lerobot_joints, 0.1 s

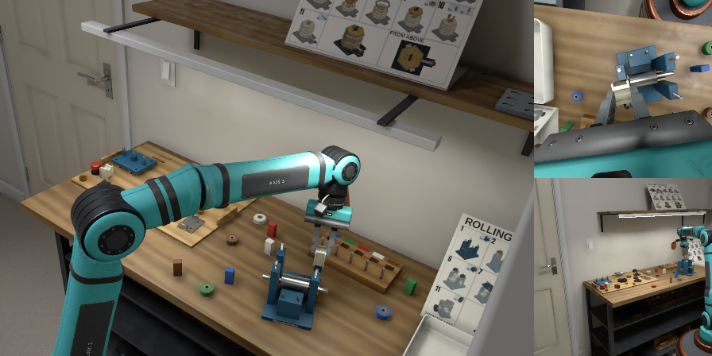R joints 21 8 86 -11 96 -48, 645 -265 191, -24 -12 -97, -45 89 0, 26. Base. Camera -253 -735 1014, 68 51 -53, 64 -77 9
{"j1.pos": 20.6, "j2.pos": 7.9, "j3.pos": 86.0, "j4.pos": -11.1, "j5.pos": 96.3, "j6.pos": -47.7, "grip.pos": 24, "forward.pos": 0.0, "left.pos": 0.0, "turn_left.pos": 0.0}

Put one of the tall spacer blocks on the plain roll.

{"j1.pos": 20.5, "j2.pos": 7.9, "j3.pos": 87.9, "j4.pos": -11.1, "j5.pos": 94.2, "j6.pos": -46.8, "grip.pos": 15, "forward.pos": 0.0, "left.pos": -0.1, "turn_left.pos": 0.0}
